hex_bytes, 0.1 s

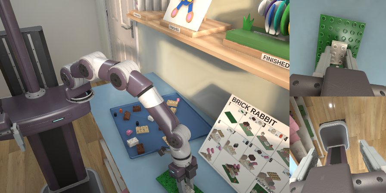R -463 482 486, 0 100 0, -90 0 -43, 94. L 118 705 497, 14 98 -17, -79 0 -61, 30. Base. Camera 742, -2 52 85, 100 5 0

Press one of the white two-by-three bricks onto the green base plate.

8008008008008008000007A57C17E982F7E6731FCD800800800
